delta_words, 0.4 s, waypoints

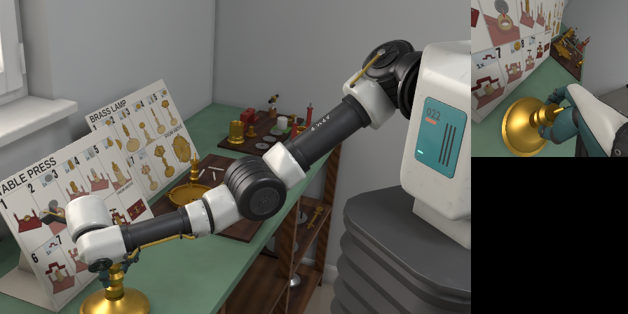R -219 738 994, 0 100 0, 31 0 95, 41, tips 15 19 125, 24 75 126, 6 75 126, -10 42 56, -22 41 51. Base. Camera 834, 2 41 91, 100 -5 0

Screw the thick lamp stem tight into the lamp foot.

R right 1 ccw 36 open 4t500498500i500503500m500503500r500500502l500500501 B500500500
